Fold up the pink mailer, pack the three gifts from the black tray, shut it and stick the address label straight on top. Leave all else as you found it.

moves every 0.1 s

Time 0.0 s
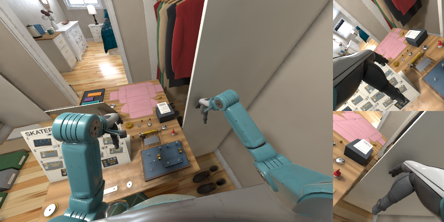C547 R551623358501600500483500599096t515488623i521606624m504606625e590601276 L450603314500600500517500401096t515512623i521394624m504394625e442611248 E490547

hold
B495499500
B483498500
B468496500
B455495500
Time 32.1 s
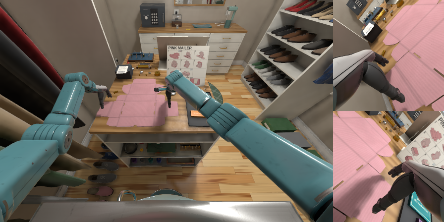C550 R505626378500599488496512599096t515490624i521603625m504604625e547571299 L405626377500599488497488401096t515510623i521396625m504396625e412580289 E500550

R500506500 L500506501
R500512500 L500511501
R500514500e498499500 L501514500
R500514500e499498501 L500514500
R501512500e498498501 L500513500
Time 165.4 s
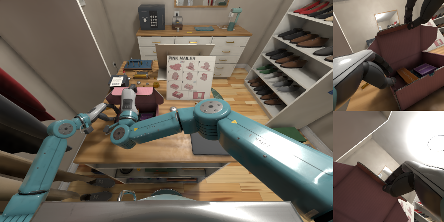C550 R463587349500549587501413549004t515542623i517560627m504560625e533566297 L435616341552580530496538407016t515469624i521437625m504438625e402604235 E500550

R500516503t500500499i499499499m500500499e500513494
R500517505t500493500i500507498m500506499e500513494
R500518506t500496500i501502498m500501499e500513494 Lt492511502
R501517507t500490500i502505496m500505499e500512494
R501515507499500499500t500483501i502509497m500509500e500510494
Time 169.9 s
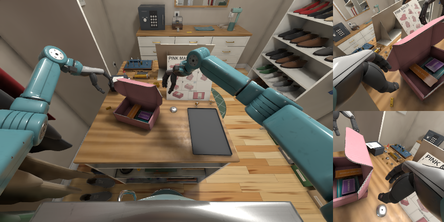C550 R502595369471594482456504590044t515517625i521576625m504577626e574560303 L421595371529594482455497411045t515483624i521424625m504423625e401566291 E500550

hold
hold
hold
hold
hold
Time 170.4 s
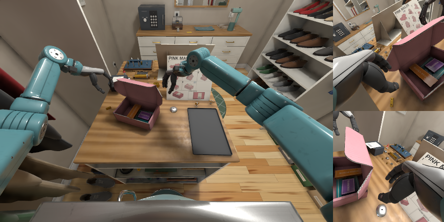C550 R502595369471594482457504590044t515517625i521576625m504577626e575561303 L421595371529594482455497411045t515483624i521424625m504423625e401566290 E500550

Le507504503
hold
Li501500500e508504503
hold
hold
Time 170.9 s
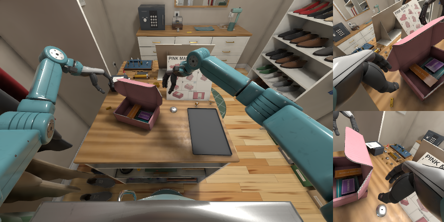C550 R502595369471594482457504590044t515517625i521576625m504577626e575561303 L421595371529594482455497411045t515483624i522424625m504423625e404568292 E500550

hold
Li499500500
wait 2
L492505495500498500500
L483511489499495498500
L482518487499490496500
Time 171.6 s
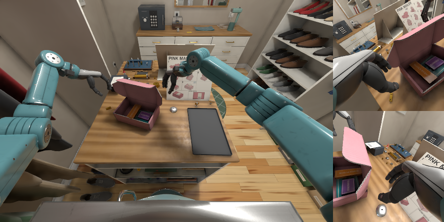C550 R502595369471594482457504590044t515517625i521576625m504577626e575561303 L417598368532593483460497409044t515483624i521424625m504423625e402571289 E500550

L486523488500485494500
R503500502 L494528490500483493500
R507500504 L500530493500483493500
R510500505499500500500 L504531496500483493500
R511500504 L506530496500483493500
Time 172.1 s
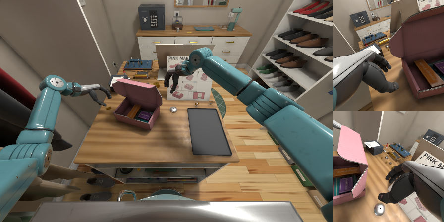C550 R505595370471594481457505590044t515517625i521576625m504577626e575560303 L415611364546589493486500401044t515483624i521424625m504423625e399585275 E500550

R510500504499499499500 L507530495500483493500
R510500504499499499500 L510529495500484493500
R510500505 L514527495500488495500
R511501505499500500500 L518523495
R509500504499499500500 L517515491
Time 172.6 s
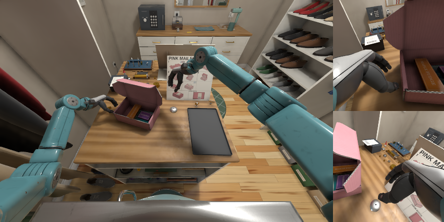C550 R511595373472594479456507589044t515517625i521576625m504577626e576560303 L423627362554584505510500400044t515483624i521424625m504423625e404597265 E500550

R508500504499499499500 L515506485500500500500
R505500503 L513501481
L513500481
R500499500 L513500482500500500500
L514500482
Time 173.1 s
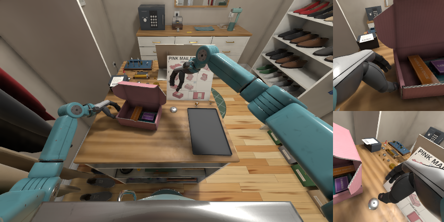C550 R513595374473594478455508589044t515517625i521576625m504577626e576559303 L430627352554584506510500401044t515483624i521424625m504423625e405602256 E500550

L515500482
L515500483
L516500484
L515500485
L503495485
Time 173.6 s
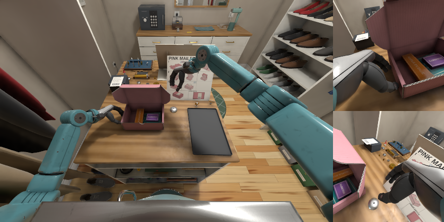C550 R513595374473594478455508589044t515517625i521576625m504577626e576559303 L437627343554584505510500401044t515483624i521424625m504423625e407605247 E500550

L488489486t501500500
L483485490499504501500
L486483496499509503500
L490482500499513505500
L492483502499515506500
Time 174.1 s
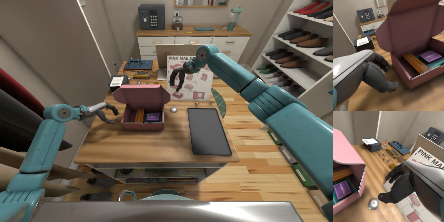C550 R513595374473594478455508589044t515517625i521576625m504577626e576559303 L430619340549587497496499400044t516483624i521424625m504423625e399600248 E500550

L492483502499516507500
L493482502499516507500
L493482502499516507500
L493483502498516506500
L493483501498515506500
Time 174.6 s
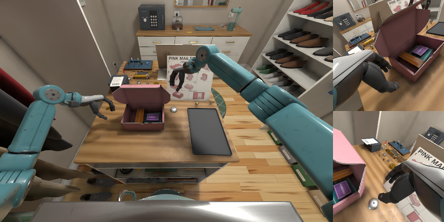C550 R513595374473594478455508589044t515517625i521576625m504577626e576559303 L426610340535592483467495406044t516483624i521424625m504423625e392591259 E500550

L493483501499515506500
L495488501500510505500
L498495501500504502500
L499499500
hold
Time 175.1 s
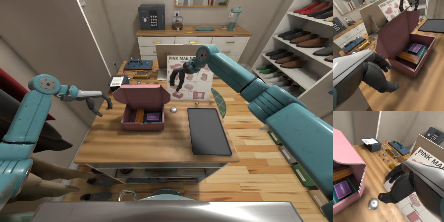C550 R513595374473594478455508589044t515517625i521576625m504577626e576559303 L424606340528594479456492410044t516483624i521424625m504423625e391586264 E500550

hold
hold
L495492510
L489484522
L488480534
L491481541
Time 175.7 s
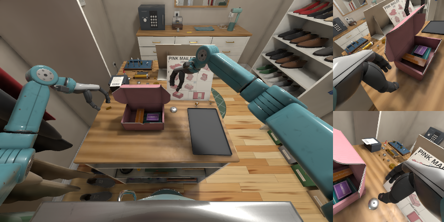C550 R513595374473594478455508589044t515517625i521576625m504577626e576559303 L421601346528593478457492410044t516483624i521424625m504423625e392581273 E500550

L497485546
R499501499 L504490547
R491503495 L517496542
R483505491 L529500532
R479505489 L534505514
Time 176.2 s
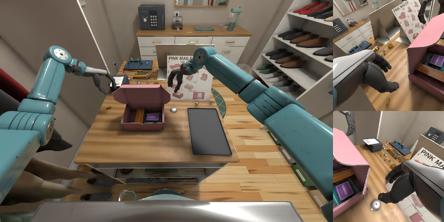C550 R510596372473594478455508589044t515517625i521576625m504577626e575560303 L424596369529593478456492410044t516483624i521424625m504423625e405568292 E500550

R479505488 L532507498
R484503488 L521505489
R490500489 L511501488
R493499490 L508499488
R492499491 L509498489
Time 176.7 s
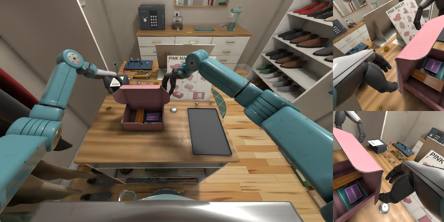C550 R501597366473594478455507589044t515517625i521576625m504577626e574562302 L437597367528594479457493410044t515483624i521424625m504423625e406575289 E500550

R491498492e501498501 L510498490
R489498492 L511499491
R489498494t501500499 L512499492
R488497495 L513498494
R488497497t502501499 L514498496
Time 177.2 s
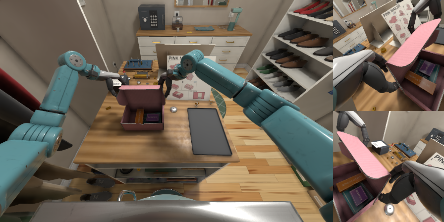C550 R496596362473594478455508589045t514516624i521576625m504577626e573561303 L443596362528594479457492410044t514483624i521424625m504423625e406578287 E500550

R488498497501500501500 L513498497501500500500
R493501493505500503500t503502500 L508501493506500498500
R498504487510500505500 L503504487511500495500
R501505483513501506500 L500506483513500494500
R501507482514500506500t503502501 L500507482513500494500
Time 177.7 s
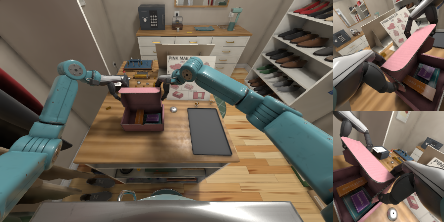C550 R493597358467594491455493589045t514517624i521576625m504577626e579567300 L446597358533594491457507410045t514483624i521424625m504423625e403586279 E500550

R501509483513499506500 L499509482513501493500
R501511483512499507500t503501501 L499511483513501493500t503499500
R501512484512499507500 L499512484512502493500t503499501
R501513485513498507500i500501500 L500513485512502493500t503500501i501500500
R501514487513498507500t502500500m500501500 L500515486513503493500
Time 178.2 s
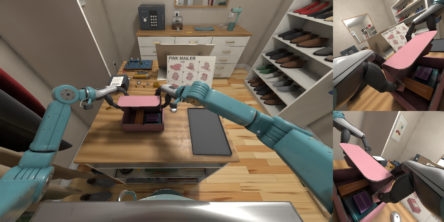C550 R493602350456589512456467583044t516518625i521577625m504577626e589579290 L446602350544589512457533416045t515483625i521423625m504423625e400597260 E500550

R501516488512497507500i499501501 L500516486513503493500
R501517489512496508500 L500517488512504493500t502500500
R503515490511497507500i500499500m500499500 L500517490511504493500
R513503495507502503500 L500512494507503496500
R521488497501508499500t501500500e512503488
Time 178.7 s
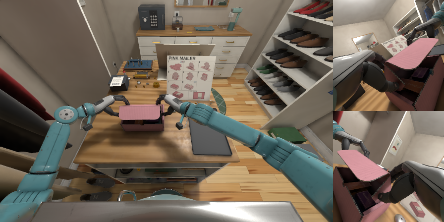C550 R495607345446580527458447573044t516517625i521577625m504577626e594589277 L446608345555579527458554428046t515483625i522421625m504423625e403603247 E500550

R517475487498512497500e507502491 L500503500500500500500t502500499i499502500
R508467475497514496500t498500500e497507494 Li499503500
R497464467497516496500e481512501
R487466468497516496500e464512510 Lt501500500i499504500
R471477478497516495500e442511518
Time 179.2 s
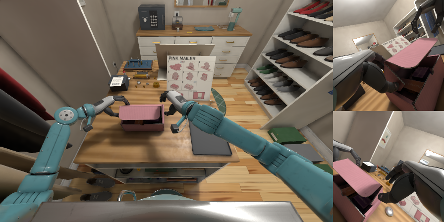C550 R499593334457583535473451583044t515517625i521576625m504576626e588593277 L446608345555579528458555428046t516483624i521421625m504423625e403603247 E500550

R456489491497516495500e426507520 Li500505500
R449498501497516495500e422501517 Lt501500500i500505500
R451504508497515495500e430495511
R464509513498512496500e450493506 Li500506500
R479512515499509497500e472491506 L501502500t500500501
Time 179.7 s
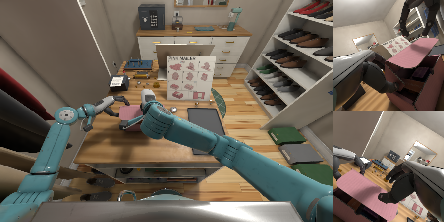C550 R476591334476588540496457590044t515517625i521576625m504576626e553593284 L446609345555579528458555428046t516484624i521422626m504423625e403603247 E500550

R491509511500505499500e488493506
hold
R500500501500500500500 Lt501498500
R500500500 Li500505499
Le504502501
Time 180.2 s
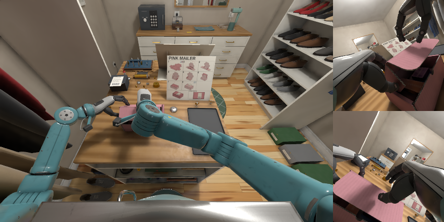C550 R474592337479589541499458591044t515517625i521576625m504576626e550591285 L446608345555579528458555428046t515485625i521423626m504423625e403603247 E500550

Le513506502
Lt501498499i499505499e522510504
Lt501497499e527511505
R500500500 Le527510506
Li500504499e520506505
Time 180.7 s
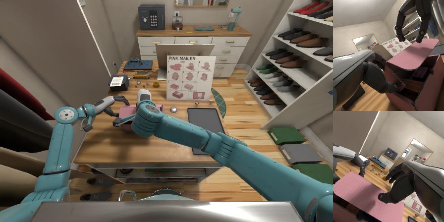C550 R474593337479589541499458591044t515517625i521576625m504576626e550591285 L446609345555579527458555428046t515484624i521423625m504423625e414608249 E500550

hold
hold
R500501500 Lt502497500
R499507498e503499503 Li500505500
R498513496e506497504
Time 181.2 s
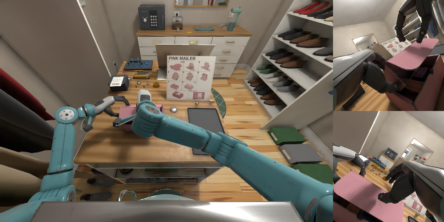C550 R473594337479589541499458591044t515517625i521576625m504576626e551591286 L446609345555579527458555428046t515484624i521423625m504423625e416609250 E500550

R498515497e506499501
R499515499e504503498
R500517502
R500516506
R500514509 Li499503500
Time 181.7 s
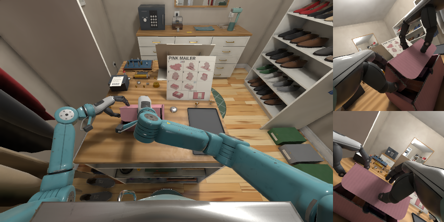C550 R473602337479589541499458591044t515518625i521576625m504576626e553592285 L446609345555579527458554428045t515484624i521425625m504423625e416609250 E500550

R500513510 Lt501497501
R500512506
R500512501t500500499 L498499500i500502500
R499513498 L487492500t501497500i500501500
R499514498m500499499 L474483500i500498500
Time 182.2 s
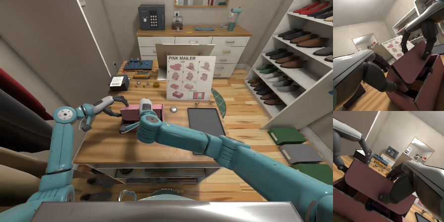C550 R473608339479589541499457590046t515516624i521576625m504577626e553594284 L444608344555579527458554428042t516482625i521426625m504423625e415608250 E500550

R499514498t500501500 L465474501t500499499i500497500
R499513498498500500500m500498499 L463470501t499495499i501503500m500503500
R498511498493500499500t501507500i500496500m500497500 L469475505501497500500t499494500i501505500m500509500
R498508498487500497500t501509500m500496500e493494505 L477486511503494501500t499495500m500505500
R497506498484500497500e492487511 L483498519506489502500t500496500i500505500m500505500
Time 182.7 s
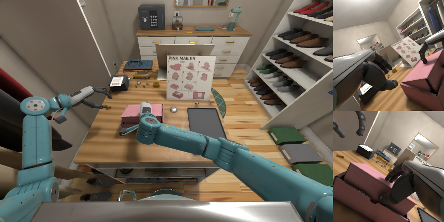C550 R472613337481592534499465594046t515516624i521574625m504579625e552594283 L427595347553579531460556427032t515476625i521429625m504430625e405602254 E500550

R497506498484500497500e493484515 L488508525509486503500i500502500m500501500
R497506497483500497500e492483515 L490512527510484503500t501490498i499507499m500504499
R497505496483500496500t500507499i500498500m500494500e492482514 L490511527510483503500t500499500i500501500m500501500
R497505496483500496500t500507499i500497500m500493500e492481513 L490511527510483503500t501491498i500507499m500504499
R498505497484500497500t500504499e492482513 L491512528509484503500t499503501i500499501m500501501
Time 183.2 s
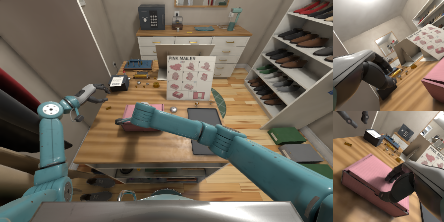C550 R472616335487599509498491600038t515522624i521572625m504577625e548585290 L421599360539574555476566428022t516470624i521434625m504432625e414606255 E500550

R498505497484501497500t500495500i500505500m500500501e492482512 L491511529509484503500i500499500m500501500
R500503498485501497500t500493501m500502500e493481511 L491512529510483504500t499505501e520504506
R505489500491500498500m500503500e503478514 L493513528510483504500i500499500e512502503
R513476502t500502501i500496500m500497500e514474517 L495516526510483503500e506500503
R518472505500497500500t500510500i500489500m500490500e523472518 L497519525511484503500e506499506
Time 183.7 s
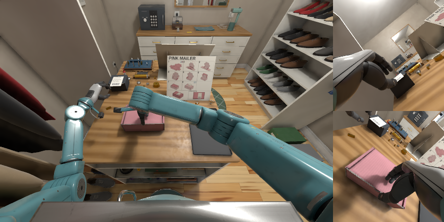C550 R474612333492599487499513599042t515518625i521575625m504576625e549574298 L415606378513563577495578437024t515473624i521433625m504434625e422608258 E500550

R520477506500494500500t500514500i500488500m500488500e525477514 L500520525510485503500e496495509
R517487507500492500500t500508500 L501518522506488502500e469486510
R514495506500492501500t500507498i500496499m500498499 L498516516503492502500e458480512
R512498506500492501500t500501500i500498500m500498500 L495516512502495501500e472481515
R513499506501491500500t500503499i500498500m500498500 L497513514503497501500e489485519
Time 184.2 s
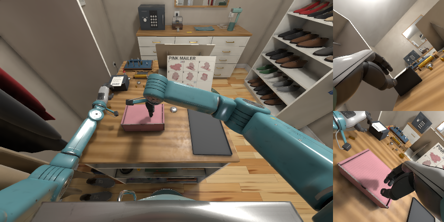C550 R482606336492599486487513598018t515531624i521563625m504565625e560568302 L414615388497555584503584445024t515473624i521434625m504434625e410601264 E500550

R518499508501488500500t501511497i499492498m500495499 L499511521502498501500e498482527
R522499511501485501500t500501500i500499500m500497500 L499510527e504478536
R525498513502483501500t500505499i500497499m500498499 L498505521e505482527
R527499512502483501500t499494502i500503502m500500501e529502495 Le503492511
R526498511502483501500t499496501i500502501 L500501501
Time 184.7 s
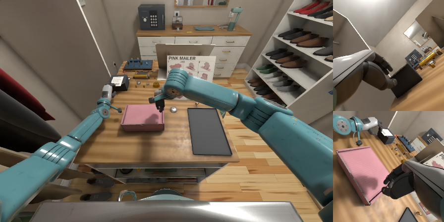C550 R494605342495599487459510591009t516536623i521559625m504561625e574567300 L413619398494553585503585447024t515473624i521434625m504434625e411592277 E500550

R526499511501483500500
R526499512501483500500
R524499512502484501500
R516499508502489501500
R506500503
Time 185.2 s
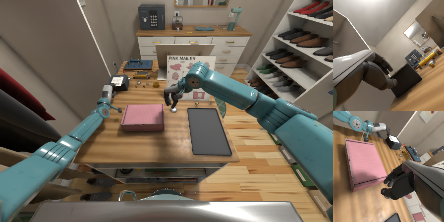C550 R507604348498599490435506576014t515532624i521561625m504561626e585566298 L413619398494553585504585447024t515473624i521434625m504434625e411592277 E500550

R501500501
hold
hold
R500499499 L500499500e499504498
Re500503503 Le498511496
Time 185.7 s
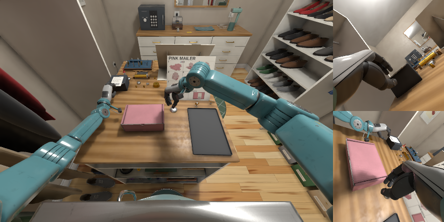C550 R507604348498599490435506576014t515532624i521561625m504561626e585566298 L413619398494553585504585447024t515473624i521434625m504434625e411593277 E500550

Re501505505 Le498518494
Re501508506 Le499522494
R500500500e500509506 Le501524494
R500500500499500500500e500508506 L501500500e504522495
R500500500e500506504 Le504516497
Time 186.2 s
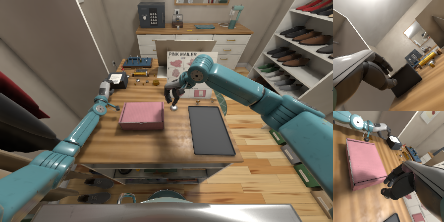C550 R507597346498599490435507576014t515532624i521561625m504561626e586563298 L413612396494553584504585447024t515473624i521434625m504434625e411597272 E500550

L500500500
hold
hold
hold
hold
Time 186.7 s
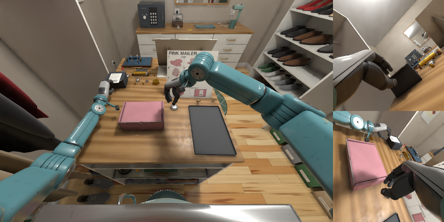C550 R507595345498599489435507576014t515532624i521561625m504561626e586562298 L413611395494553585504585447024t515473624i521434625m504434625e412597271 E500550

L500500511
L500500521
L498500524
L498500521
L498499513
